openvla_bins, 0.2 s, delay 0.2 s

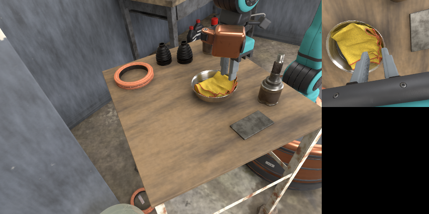R 200 -100 615, 13 71 69, 45 58 -69, 24. Camera 1297, -13 -71 -69

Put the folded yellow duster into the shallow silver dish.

122 134 127 131 147 147 57
